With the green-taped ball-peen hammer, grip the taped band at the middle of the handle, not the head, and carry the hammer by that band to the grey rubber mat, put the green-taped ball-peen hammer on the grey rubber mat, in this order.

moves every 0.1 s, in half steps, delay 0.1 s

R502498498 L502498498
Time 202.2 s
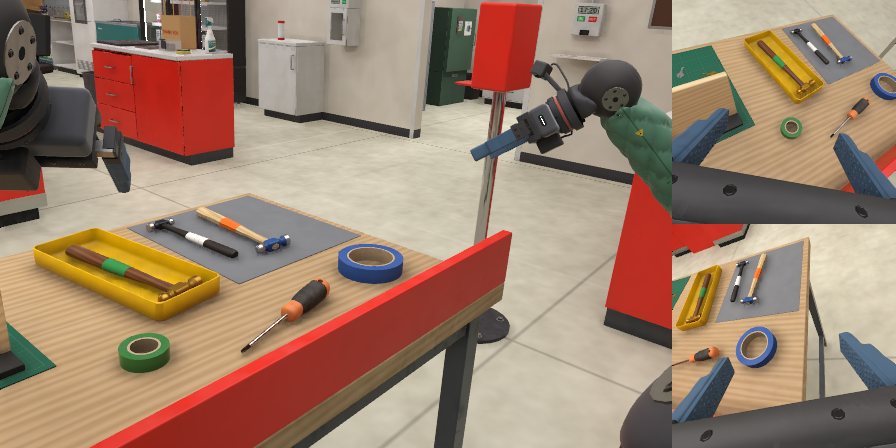C521 R560560498423557528545517588110e693615480 L433542380486563576599503515110e433600254

R492496496
R476496493500500498500
R456494487500500496500
R437492484500500494500
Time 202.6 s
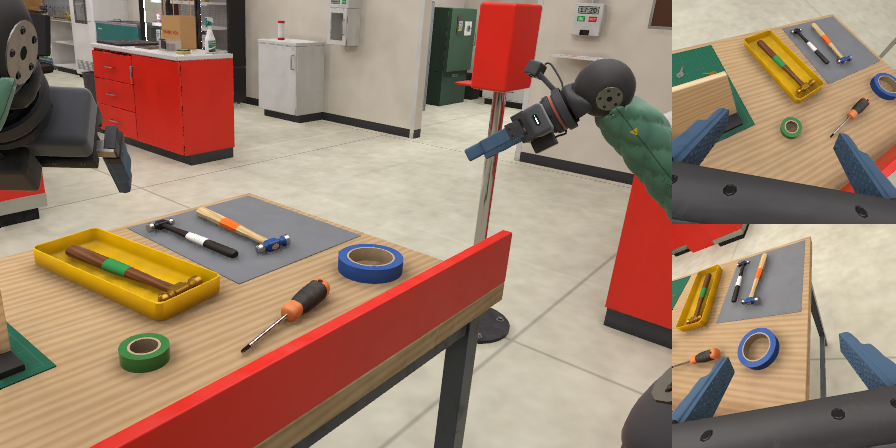C521 R555560497424559528545517588110e691611485 L433542380486563576599503516110e433600254

R429492482500500494500e460422567 L500498496
R431494482498500492500e438450562
R437494484498500492500e399506545
R435496482498500494500e377528536 L502496498
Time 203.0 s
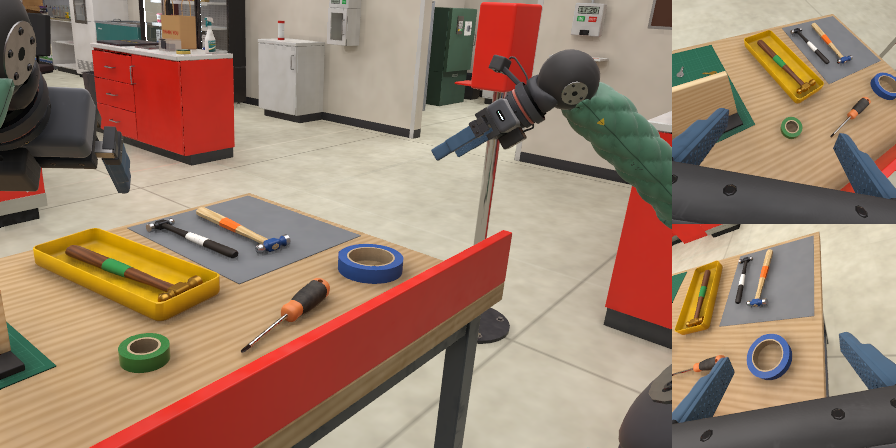C521 R541559494428563528547515587110e678602497 L433542380486563576599503515110e433600254

R427496480500500492500e375516536
R417498478498500488500
R409500477498500486500
R405504477498502486500
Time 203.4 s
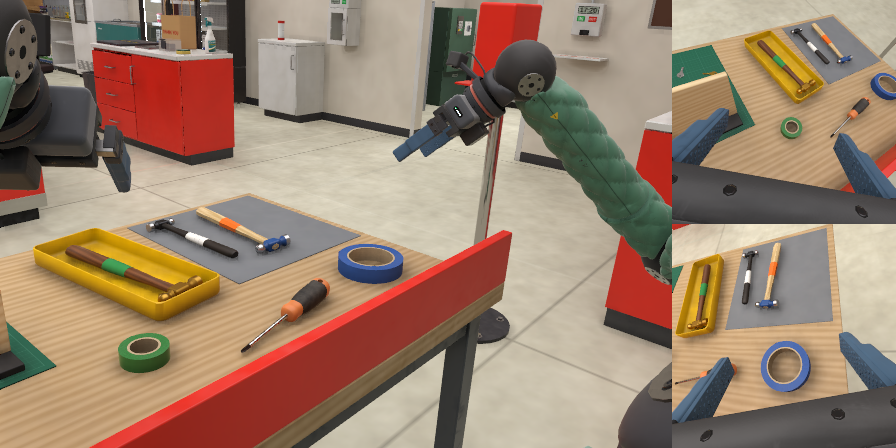C521 R524560490433569527548512587110e652603504 L433542380486563576599503516110e433600254

R399504473498502484500
R397506473497500482500e365472522
R407508477498500484500e403446525
R423508480498500488500e422456516
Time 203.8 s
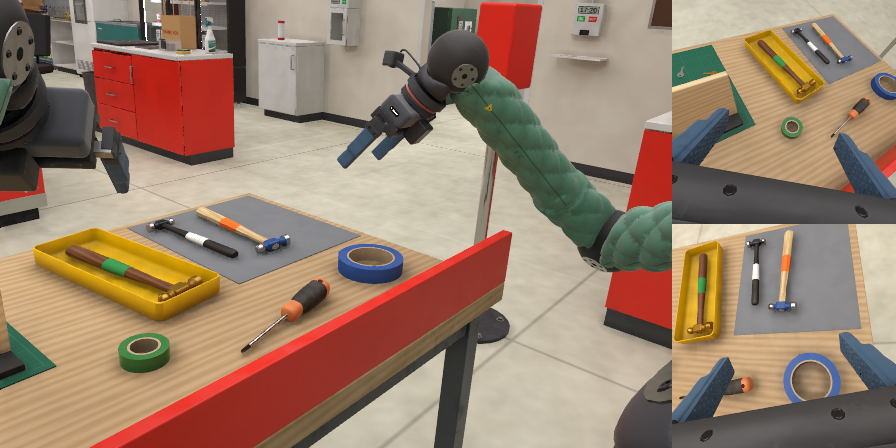C521 R503562485442577526550508586110e626597509 L433542380486563576599503515110e432600254

R441506484496500490500e436466510
R456506487498500494500e460464511
R478500497500500496500e484468510
R494498500e494486504
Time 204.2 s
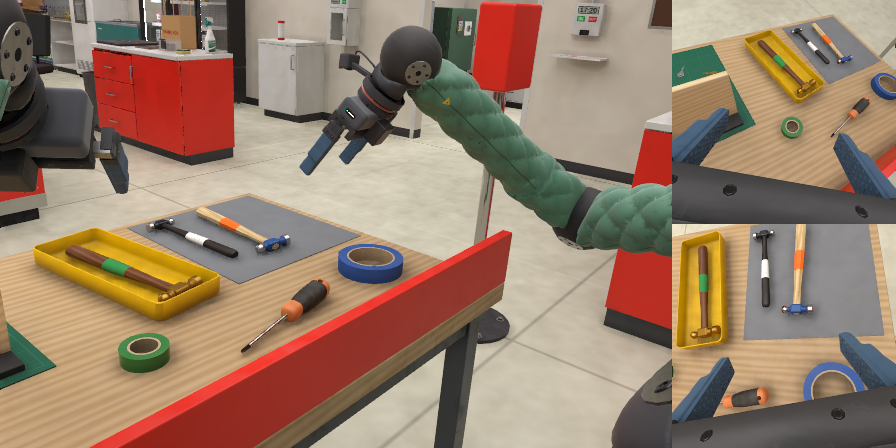C521 R493563482447581526551506586110e617591511 L433542380486563576599503515110e433600254

R502498500498500500500e498500500
hold
hold
R502496500e504492504
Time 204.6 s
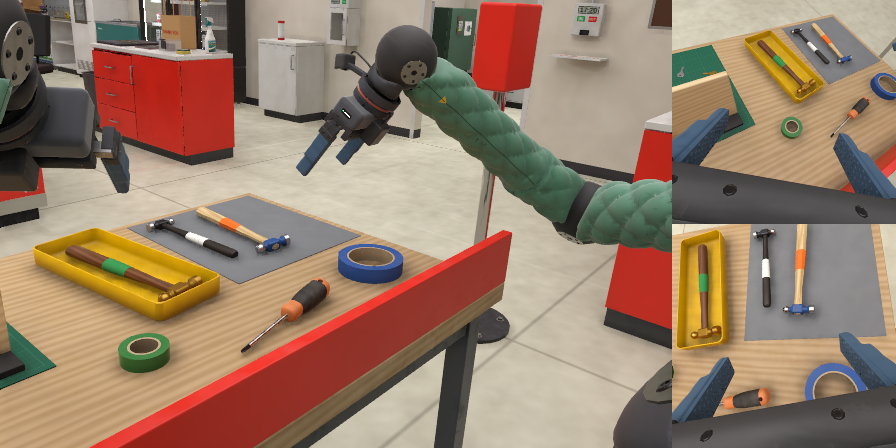C521 R492564482447581525551506586110e617588511 L433542380486563577599503515110e433600254

Re518466513
Re527446519
Re529442519
Re527444517
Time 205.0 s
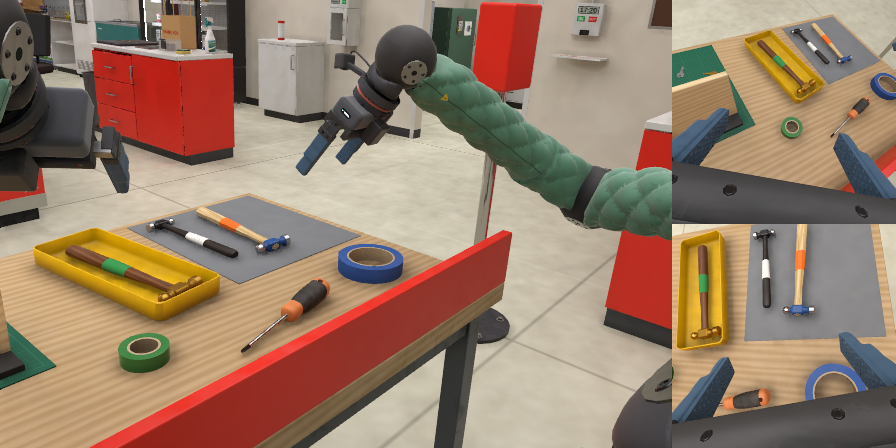C521 R492563482447581525551506586110e622578515 L433542380486563577599503515110e433600254

Re526442515
Re524444513
Re522444511
Re518446509
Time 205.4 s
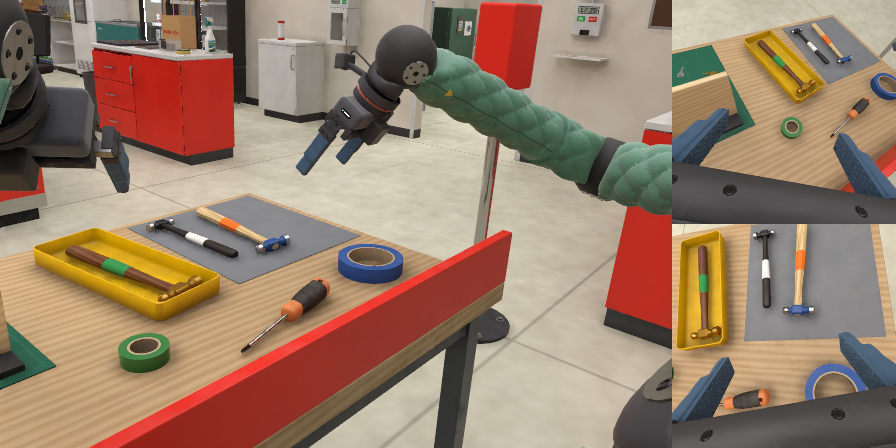C521 R492563482447581525551506586110e626569517 L433542380486563577599503515110e433600254

Re516446508
Re516448508
Re514446506
Re510450504
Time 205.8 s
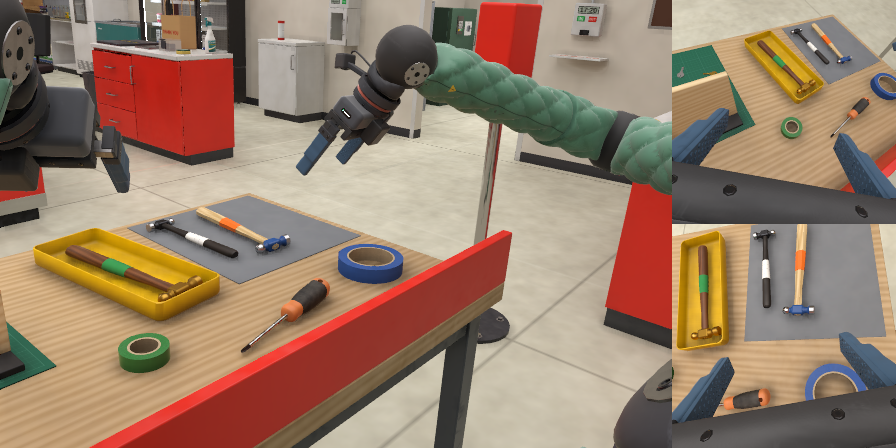C521 R492564483447581525551506586110e630556519 L433542380486563577599503515110e433600254

hold
R504498500
hold
hold
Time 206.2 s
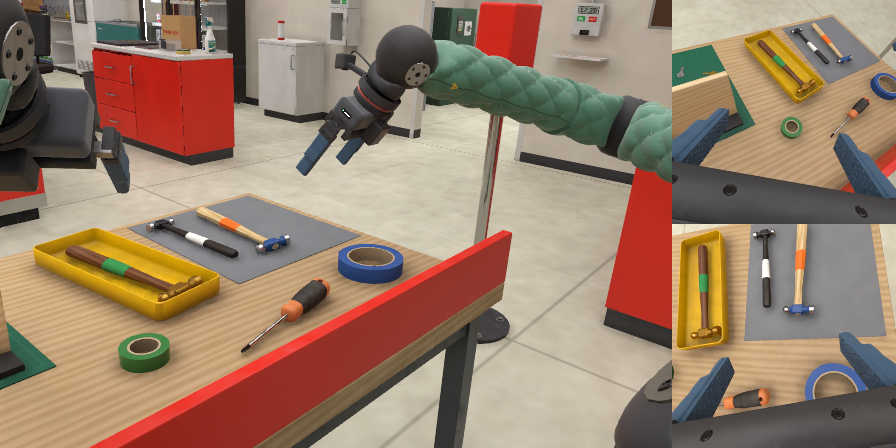C521 R493564483447581525551506586110e633550520 L433542380486563577599503515110e433600254

hold
hold
R488500496e480498501
R470502493
R446506488500500498500
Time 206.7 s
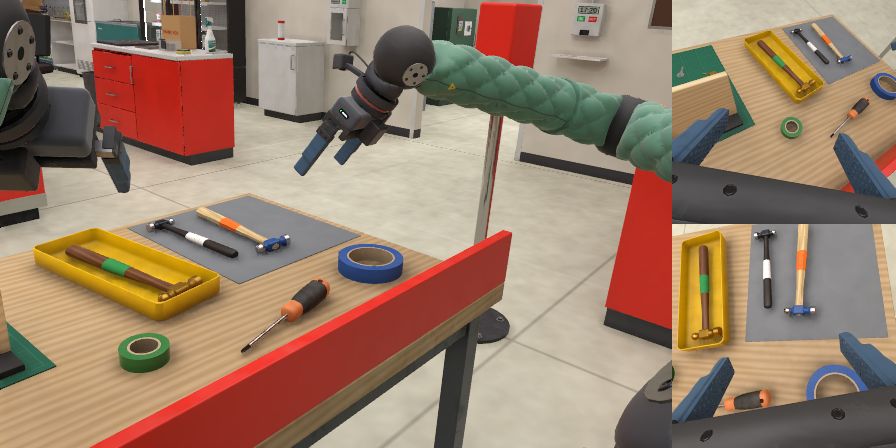C521 R491564482447581525551506586110e632549520 L433542380486563576599503515110e433600254

R427512482500500496500
R411516479500500494500
R407518477498502492485 L502498498
R403520477498502492500e381504481
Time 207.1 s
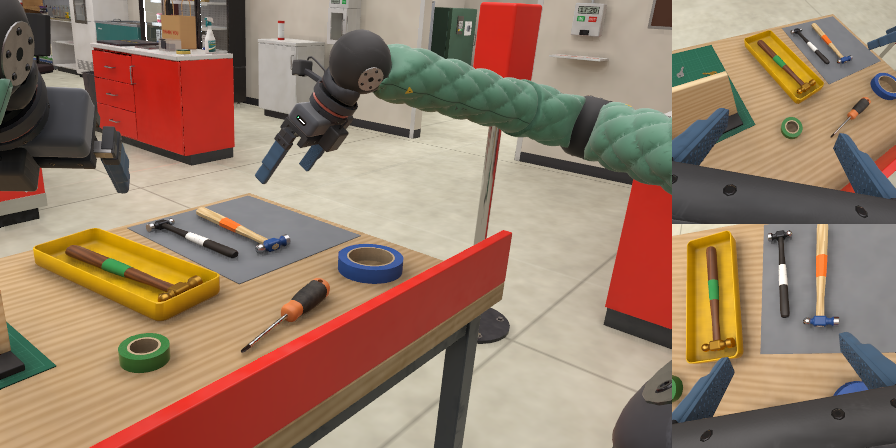C521 R475567479450583525551505586110e615550519 L433542380486563576599503515110e432600254

R405522477498500492473e387500477
R405524477500500492500
R405526477500500492487
R403530477500500492500 L504496502
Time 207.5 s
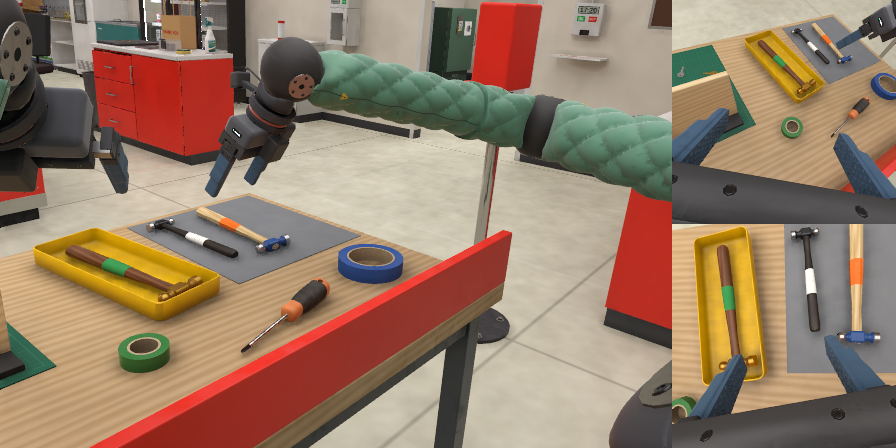C521 R454572474456587524552503586072e593550515 L433542380486563576599503516110e432600254

R407532481498502494487 L504496502
R407532479498502494500
R409532481500500494500
R413532481
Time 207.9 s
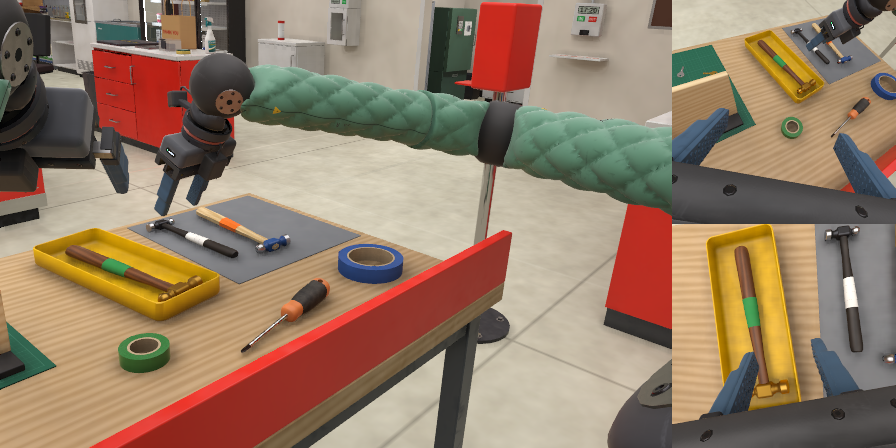C521 R434580469462589523552501585056e572551507 L433542380486563576599503516110e432600254

R421532482500500498500
R440524488
R460514491
R480506497
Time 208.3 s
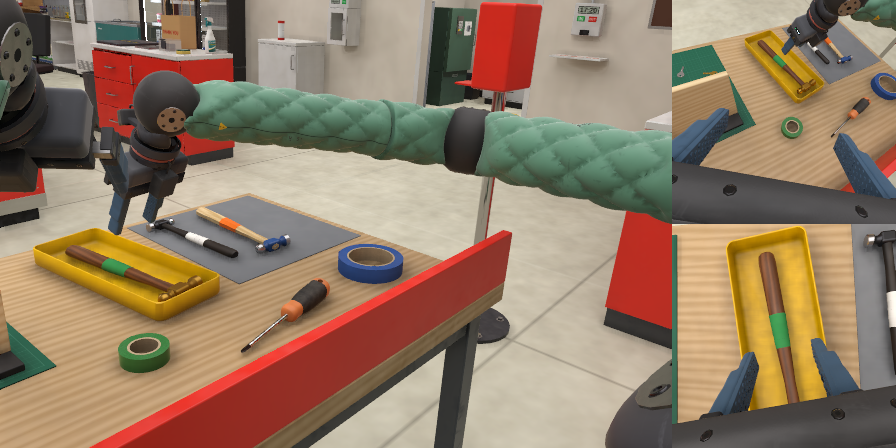C521 R418587466464590523552500585056e556554497 L433542380486563576599503515110e432600254

hold
hold
hold
hold
hold
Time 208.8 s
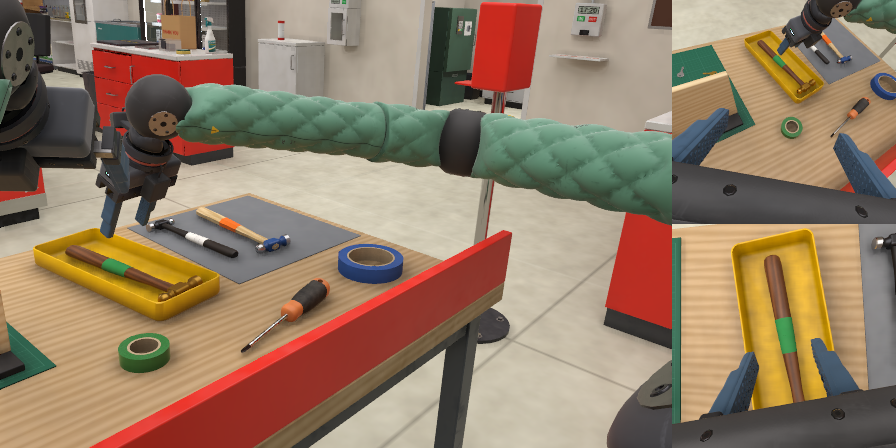C521 R417587465463590523552500585056e555554497 L433542380486563577599503515110e432600254

R506494500
hold
L504496500
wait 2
R500514504498500496492
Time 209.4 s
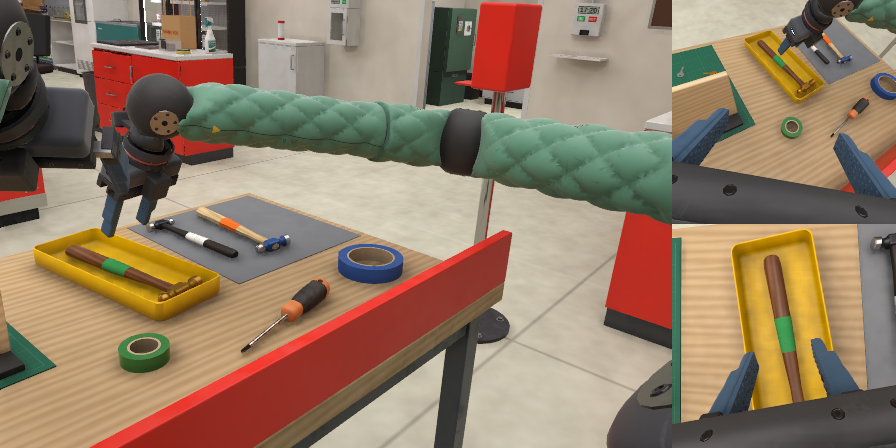C521 R417587465463590523552500585056e555554497 L433542380486563577599503515110e432600254

R496532506494500490500
R492552506487502480500
R490560506483504474500
R490564506485502476500
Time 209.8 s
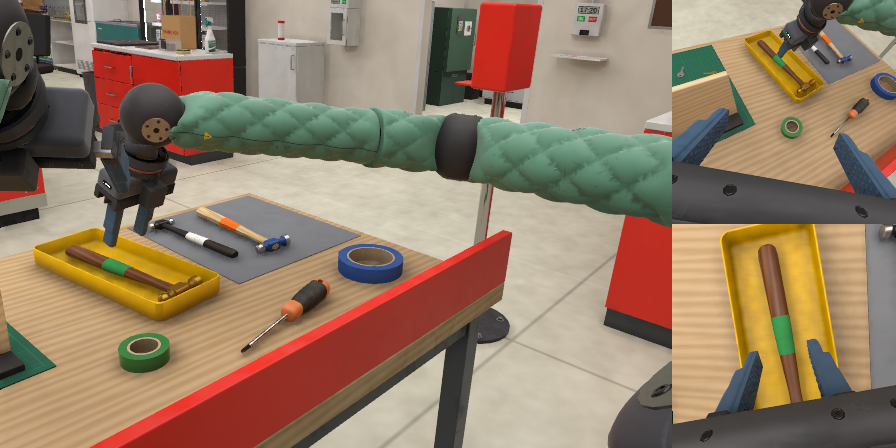C521 R415595467472594518553500585048e550557493 L433542380486563576599503515110e432600254

R492560508490502484500
R494544506494500492500
R498528504
R500512500500500500500 L504496500
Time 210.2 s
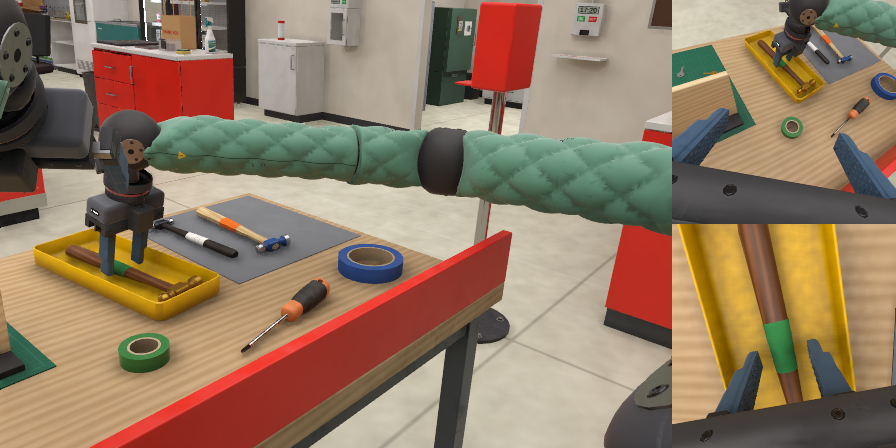C521 R413607468483598511554500584048e547562490 L433542380486563576599503515110e432600254

R502502500
hold
R502496500500500500460
R502496500500500500460
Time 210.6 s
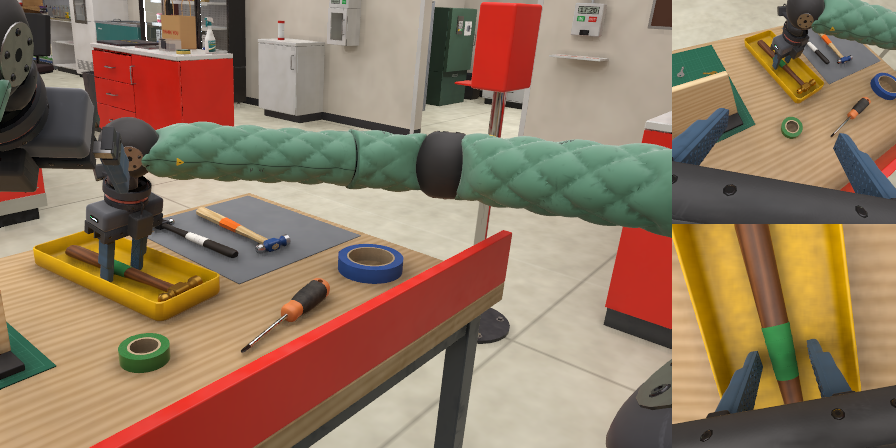C521 R413608468483598511554500584048e546562490 L433542380486563577599503515110e432600254

R502496500500500500460
R504498500500500502475
hold
hold
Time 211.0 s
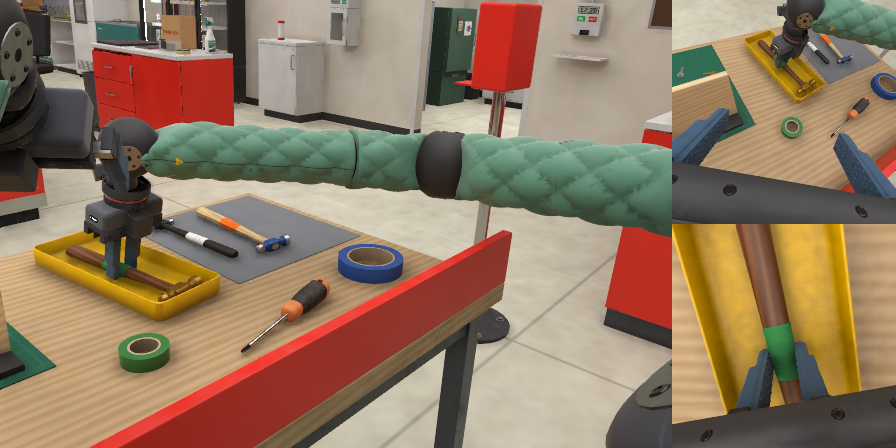C521 R413608468482598511554500584024e547562490 L433542380486563577599503515110e432600254

hold
R502496500500500500500
R502494500
R504484500502500502500
R504470498504500508500
R508450496510500516500
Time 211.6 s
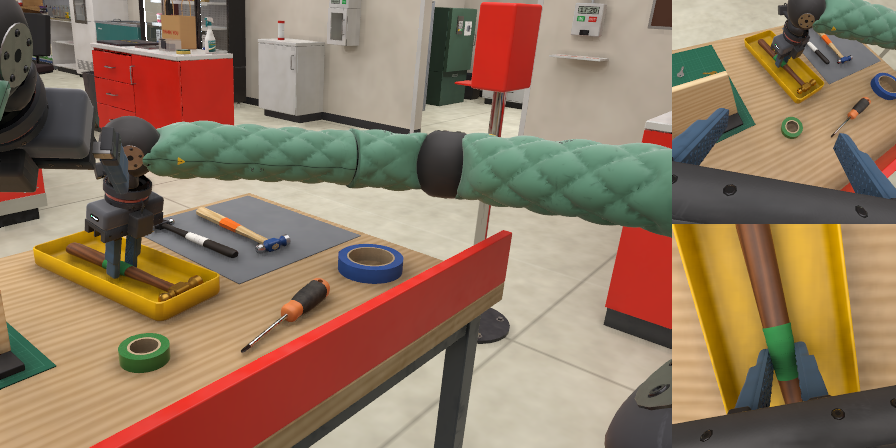C521 R413606468480597513554500584024e548561491 L433542380486563577599503515110e432600254

R510436496515500522500
R516432494517500526500
R518434489517500528500
R524436487517500526500
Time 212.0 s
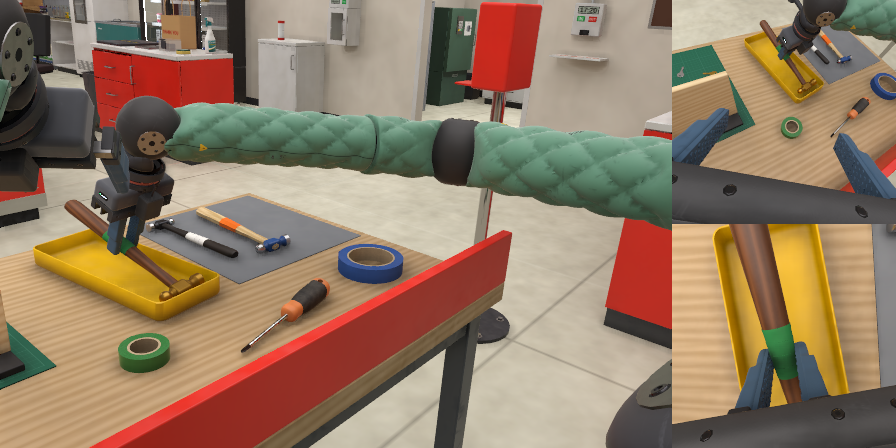C521 R416593467463590523554500584024e554557496 L433542380486563577599503515110e432600254

R530434483513498522500
R537440479508500512500
R543446475
R547452471
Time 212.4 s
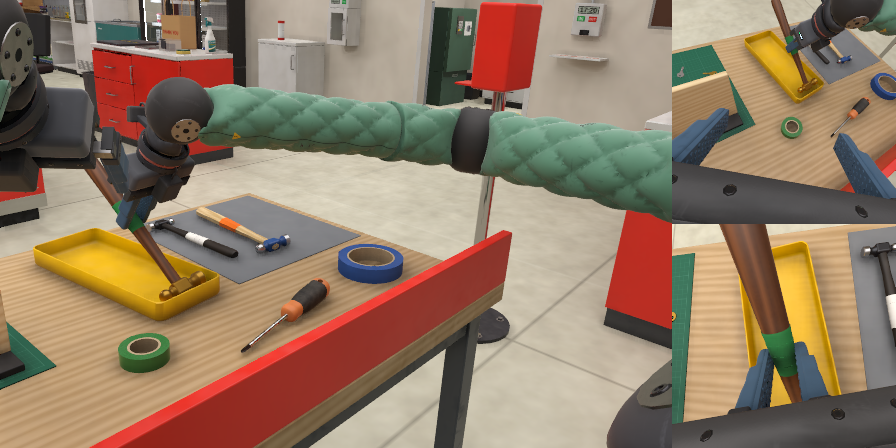C521 R421582463454584529554500584024e559553500 L433542380486563577599503515110e432600254

R549456469
R543462473e506484504
R535462479e506484504
R520452487e498478500
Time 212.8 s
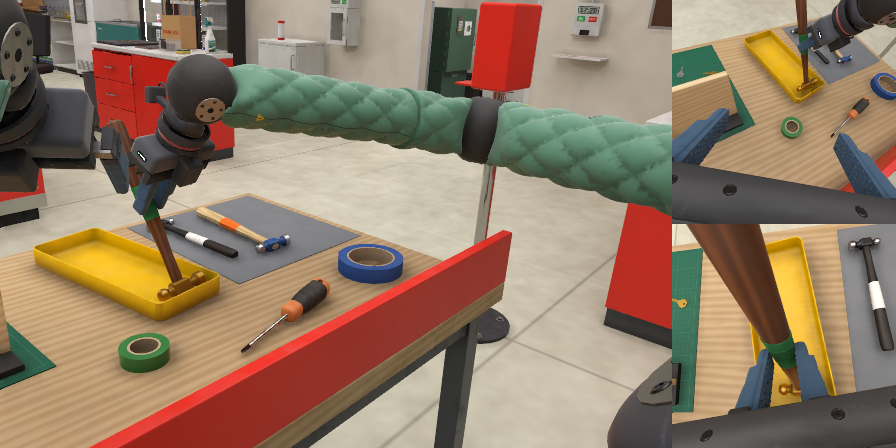C521 R431573457455584529554500584023e564548503 L433542380486563577599503515110e433599254

R508446496
R500444500
R500454502
R502474500
